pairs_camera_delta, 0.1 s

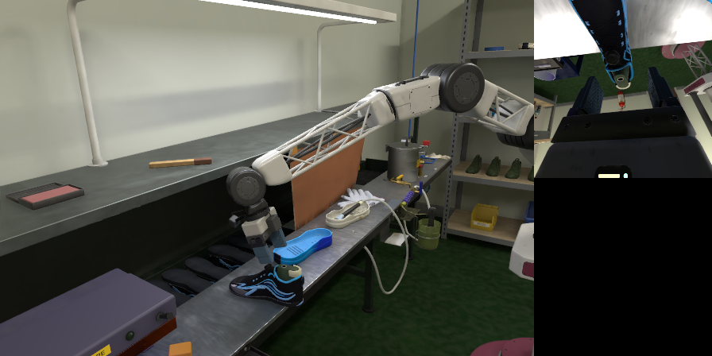R 15 190 987, 37 91 19, 46 -36 81, 70. Camera 602, -4 -96 -29

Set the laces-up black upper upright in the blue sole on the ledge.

position x=-5 y=+1 z=-3 rotation rx=-0.3 ry=-0.5 rz=-0.1
